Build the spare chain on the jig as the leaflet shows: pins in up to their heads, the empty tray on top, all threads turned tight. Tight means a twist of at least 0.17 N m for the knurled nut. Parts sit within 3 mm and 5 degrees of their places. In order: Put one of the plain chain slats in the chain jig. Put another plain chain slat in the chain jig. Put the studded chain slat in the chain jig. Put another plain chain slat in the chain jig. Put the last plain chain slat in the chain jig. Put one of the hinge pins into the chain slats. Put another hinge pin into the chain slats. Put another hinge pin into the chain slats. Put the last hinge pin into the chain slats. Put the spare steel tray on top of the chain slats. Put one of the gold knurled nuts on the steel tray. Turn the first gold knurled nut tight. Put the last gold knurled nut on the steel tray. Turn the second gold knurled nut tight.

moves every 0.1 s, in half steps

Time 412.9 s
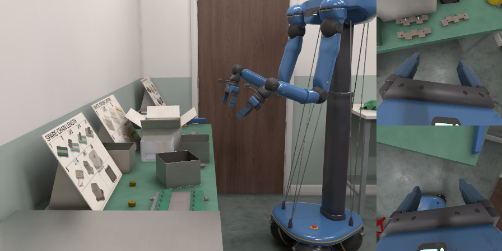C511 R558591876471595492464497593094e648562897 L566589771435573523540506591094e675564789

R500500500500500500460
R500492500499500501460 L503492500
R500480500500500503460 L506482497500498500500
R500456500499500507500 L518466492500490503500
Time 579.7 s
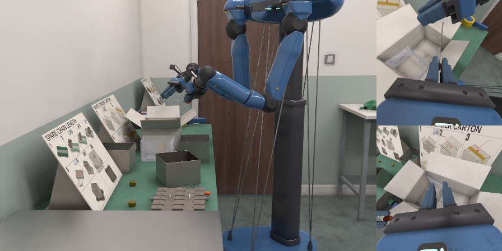C511 R464561759433557452441500581019e573565798 L495563741460560569587501549011e590561703

B537534488
B536532489
B534531489
B531529489
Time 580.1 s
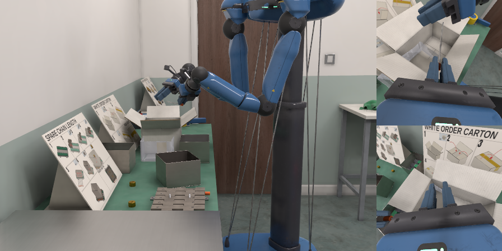C511 R457561743432557454444499583019e567565778 L487563724463560571589501546011e581561682

B528527490
B526524492
B523521493
B519518494
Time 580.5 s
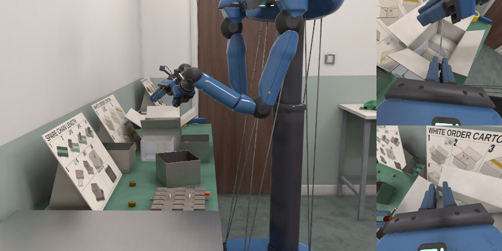C511 R452561731431557456446499584019e563565764 L482563711465560572590500544011e575561668

B515515495
B512511496
B509508497
hold
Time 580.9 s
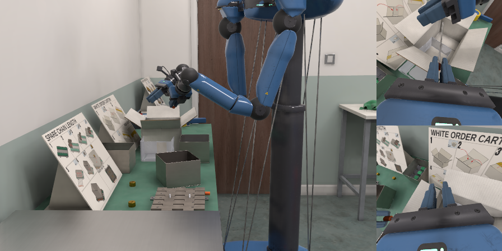C511 R449561726430557457447499585019e561565757 L479563706466560572591500542011e571561661

hold
hold
hold
hold
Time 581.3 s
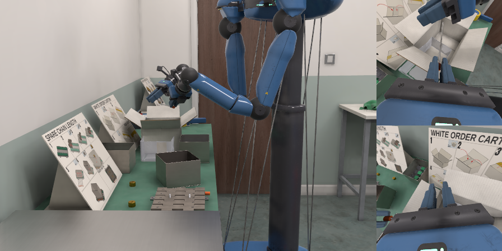C511 R450560727430557457447500585019e561565757 L479563706466560572591501542011e571561660

hold
hold
L507500487500498500500
L515502473499494499500
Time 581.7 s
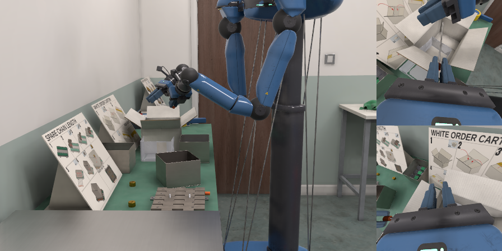C511 R449561726430557457447499585019e561565757 L479563704465560572590501543011e572562660

L528504450496490496500
L540504425494486495500
L549506406494480495500
L553508394494478495500
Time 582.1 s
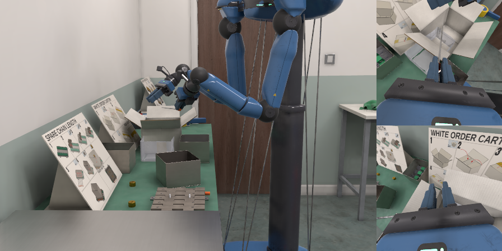C511 R450561726430557457447500585019e561565757 L488564689460564565585499553011e581564658

L557510389494478495500
L557510389493476496500
L556508391494476497500
L556508391496476496500
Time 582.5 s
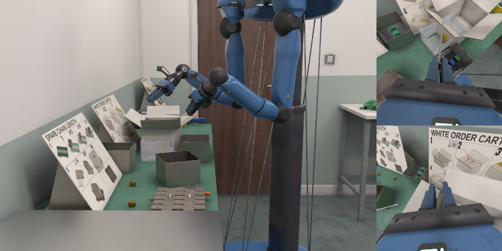C511 R450561726430557457447500585019e561565757 L500566664451567555574499567011e594565658

L557508389494476497500
L557508389496476499500
L556508388497476497500
L556508388497476500500
